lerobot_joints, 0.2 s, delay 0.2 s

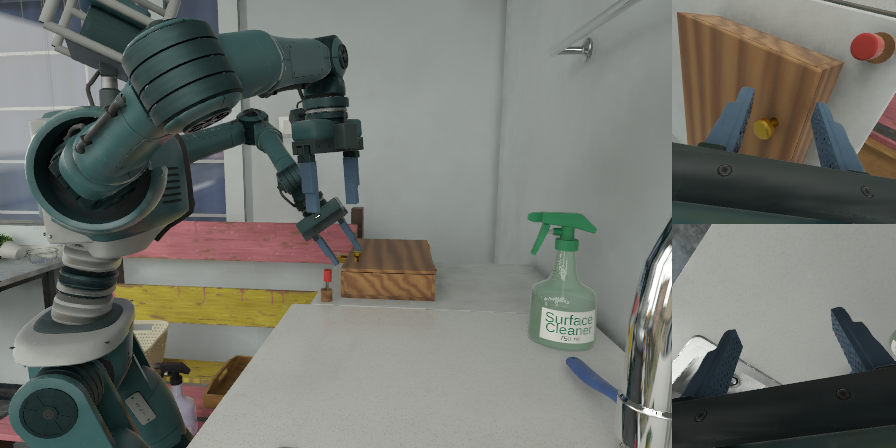R joints 124 61 -100 115 -70 99 -70, 387 -261 1163, 7 -1 -100, 82 57 5, 80. L joints 112 29 -121 116 -119 50 -12, 494 56 1007, 53 -21 -82, -76 32 -57, 52. Torso joints 437. Base. Camera 218 -947 1236, 24 96 -15, 97 -24 0
{"right_j1.pos": 124.3, "right_j2.pos": 60.8, "right_j3.pos": -99.6, "right_j4.pos": 115.4, "right_j5.pos": -69.9, "right_j6.pos": 99.4, "right_j7.pos": -69.7, "right_grip.pos": 73, "left_j1.pos": 112.0, "left_j2.pos": 28.6, "left_j3.pos": -121.4, "left_j4.pos": 115.6, "left_j5.pos": -118.9, "left_j6.pos": 50.5, "left_j7.pos": -11.6, "left_grip.pos": 47, "t1.pos": 436.8, "forward.pos": 0.0, "left.pos": 0.0, "turn_left.pos": 0.0}

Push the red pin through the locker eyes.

{"right_j1.pos": 124.4, "right_j2.pos": 60.8, "right_j3.pos": -99.5, "right_j4.pos": 115.2, "right_j5.pos": -69.9, "right_j6.pos": 99.5, "right_j7.pos": -69.7, "right_grip.pos": 73, "left_j1.pos": 115.3, "left_j2.pos": 31.0, "left_j3.pos": -117.7, "left_j4.pos": 121.2, "left_j5.pos": -114.8, "left_j6.pos": 55.1, "left_j7.pos": 1.2, "left_grip.pos": 37, "t1.pos": 436.0, "forward.pos": 0.0, "left.pos": 0.0, "turn_left.pos": 0.0}
